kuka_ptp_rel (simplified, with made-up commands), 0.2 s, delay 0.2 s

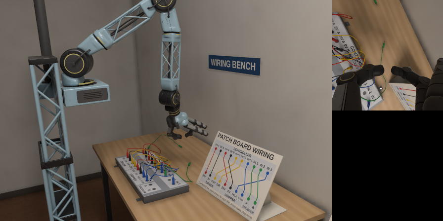R joints 21 53 -1 132 -49 -31 55, 564 -92 221, 38 25 -89, 84 -50 22, 16, tips 0 -20 158, 30 125 157, 0 19 160, -30 125 157. Torso joints 824. Base. Camera -149 -1488 765, 39 89 -24, 91 -41 -5

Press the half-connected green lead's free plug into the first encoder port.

PTP_REL {A1 2.68, A2 6.18, A3 0.66, A4 -4.58, A5 -4.32, A6 -4.45, A7 1.45}
GRIP(15.5)
